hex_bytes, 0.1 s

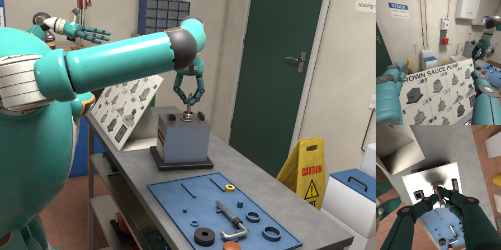R 35 336 1124, 5 100 8, 99 -6 10, 1, tips 0 -8 145, 12 9 146, -12 11 146. L -317 209 1423, 98 17 -1, -1 1 -100, 126, tips 0 75 145, 12 -74 147, -12 -74 147. Base. Camera 559, 4 35 93, 100 -10 0

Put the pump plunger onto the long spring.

800800800800800800FFF800800800800800800800800800800800800800800800000800800800800800800800800800800800800
